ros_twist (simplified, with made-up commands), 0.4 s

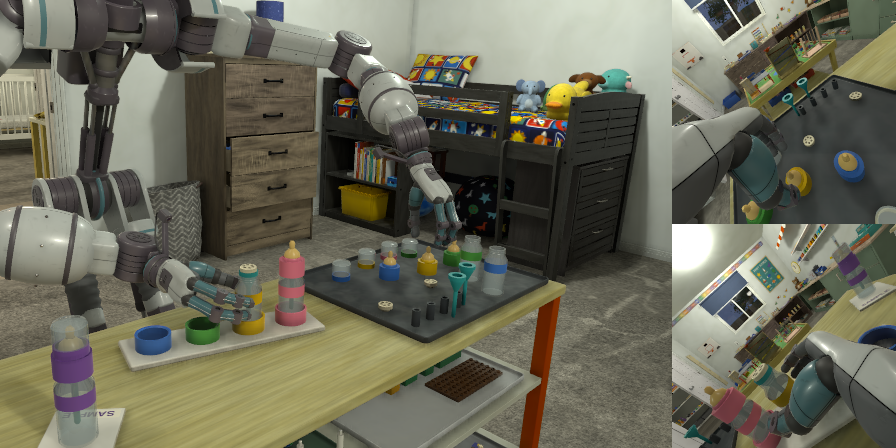R 615 -62 75, 64 73 -25, 75 -66 0, 73, tips 21 11 154, 30 104 155, 6 105 154. L 651 465 103, 0 -1 -100, -99 17 0, 63, tips 22 -16 153, 30 -99 154, 5 -100 154. Base. Camera 1442 -705 509, -66 70 -27, 72 69 4

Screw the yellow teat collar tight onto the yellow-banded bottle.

right_twist: {linear: {x: 0.000, y: 0.000, z: 0.000}, angular: {x: 0.00, y: 0.00, z: 0.00}}
right_gripper: {position: 0.073}
right_thumb: {thumb_x: 0.000, thumb_y: 0.000, thumb_z: 0.000}
right_index: {index_x: 0.000, index_y: 0.000, index_z: 0.000}
right_middle: {middle_x: 0.000, middle_y: 0.000, middle_z: 0.000}
left_twist: {linear: {x: 0.000, y: 0.004, z: -0.002}, angular: {x: 0.00, y: 0.00, z: 0.00}}
left_gripper: {position: 0.063}
left_thumb: {thumb_x: 0.000, thumb_y: 0.000, thumb_z: 0.000}
left_index: {index_x: 0.000, index_y: 0.000, index_z: 0.000}
left_middle: {middle_x: 0.000, middle_y: 0.000, middle_z: 0.000}
cmd_vel: {linear: {x: 0.000, y: 0.000}, angular: {z: 0.000}}
